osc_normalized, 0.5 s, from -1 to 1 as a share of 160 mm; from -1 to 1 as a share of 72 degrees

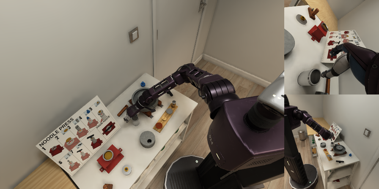R 422 -371 137, 25 -14 -96, 87 47 16, 65, tips 13 1 105, 20 78 105, 5 78 105, -8 34 56, -18 33 50. Base. Camera 371 169 1097, -4 -59 -80, -99 15 -7

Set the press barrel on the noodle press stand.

[-0.078, -0.100, -0.168, 0.104, 0.140, -0.126, -0.60, 0.000, 0.000, 0.000, 0.000, 0.000, 0.000, 0.000, 0.000, 0.000, 0.000, 0.000, 0.000, 0.000, 0.000, 0.000, 0.000, 0.000, 0.000]
